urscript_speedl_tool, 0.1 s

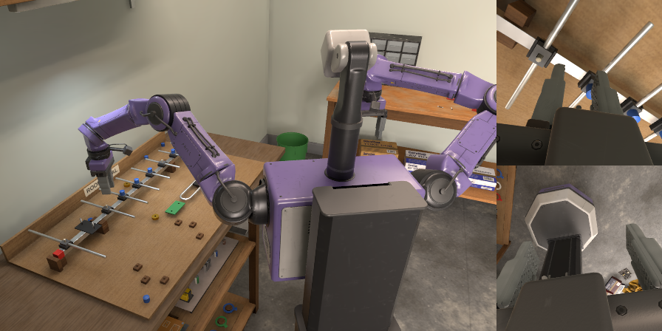R 358 559 1102, 0 100 0, 99 0 11, 94. L -478 736 1075, 0 100 0, -3 0 100, 31. Base. Camera 859, 0 52 85, 100 1 0

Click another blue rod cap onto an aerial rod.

speedl(in_tool([0.000, 0.000, 0.000, 0.00, 0.00, 0.00]), a=5) # right
rq_move(0) # right
speedl(in_tool([0.060, -0.034, 0.006, 0.01, -0.01, -0.71]), a=5) # left
rq_move(172) # left
set_base([0.000, 0.000, 0.00])
